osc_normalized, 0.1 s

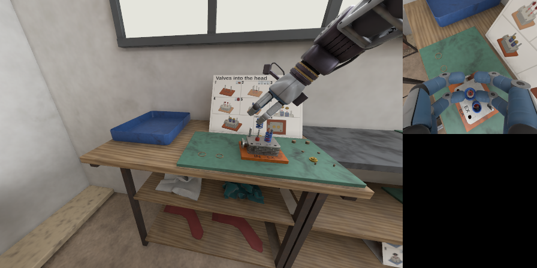R 763 111 135, 26 54 -80, 90 -45 -1, 13, tips 19 -15 130, 18 15 130, -18 16 131, -18 -16 131. Base. Camera 314 207 261, 90 17 -40, 18 -98 0

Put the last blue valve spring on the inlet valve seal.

[0.001, -0.005, -0.019, 0.000, 0.000, 0.000, 0.79, 0.000, 0.000, 0.000, 0.000, 0.000, 0.000, 0.000, 0.000, 0.000, 0.000, 0.000, 0.000, 0.000, 0.000, 0.000]
